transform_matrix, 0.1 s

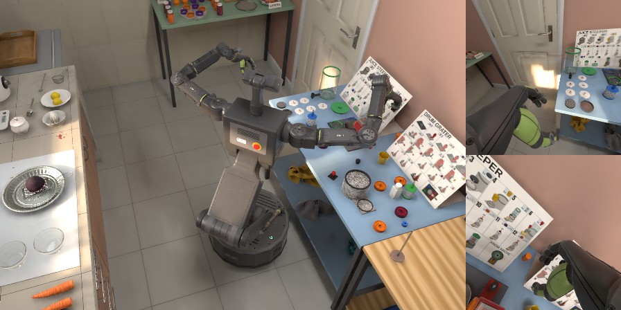R 464 -571 240, -8 -7 -99, 68 -73 -1, 44, tips 15 17 124, 23 76 125, 6 76 125, -10 40 66, -21 39 60. L 442 227 240, -10 -48 -87, -98 22 -1, 61, tips 15 -9 125, 24 -85 126, 6 -85 125, -10 -40 66, -21 -39 59. Base. Camera -1348 -547 1569, 62 31 -72, 44 -90 0
right matrix: 0.727 0.681 -0.082 0.464 0.678 -0.732 -0.068 -0.571 -0.106 -0.006 -0.994 0.240; gripper: 0.044; thumb: 0.015 0.017 0.124; index: 0.023 0.076 0.125; middle: 0.006 0.076 0.125; ring: -0.010 0.040 0.066; little: -0.021 0.039 0.060
left matrix: -0.192 -0.976 -0.099 0.442 -0.851 0.216 -0.479 0.227 0.489 -0.008 -0.872 0.240; gripper: 0.061; thumb: 0.015 -0.009 0.125; index: 0.024 -0.085 0.126; middle: 0.006 -0.085 0.125; ring: -0.010 -0.040 0.066; little: -0.021 -0.039 0.059
base: 0.000 0.000 0.000

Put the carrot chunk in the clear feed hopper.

right matrix: 0.729 0.679 -0.086 0.481 0.674 -0.734 -0.087 -0.599 -0.122 0.005 -0.992 0.201; thumb: 0.015 0.017 0.125; middle: 0.006 0.077 0.125
left matrix: -0.191 -0.976 -0.100 0.443 -0.851 0.216 -0.479 0.228 0.489 -0.007 -0.872 0.240; little: -0.021 -0.040 0.059
